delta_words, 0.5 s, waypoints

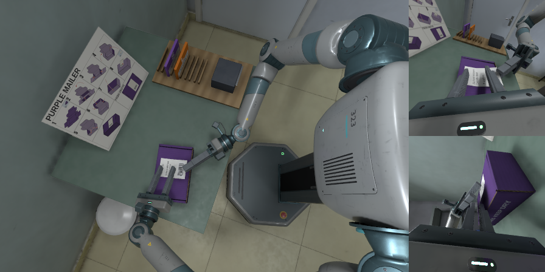R -77 958 110, -84 11 -53, 14 99 -2, 13. L -158 956 104, 24 37 90, 92 -37 -9, 48. Base. Camera 1055, -1 97 25, 100 1 0

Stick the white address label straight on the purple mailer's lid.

R right 30 down 1 away 8 tipaway 0 L right 1 down 5 away 1 tipnear 1 open 1 B500500500
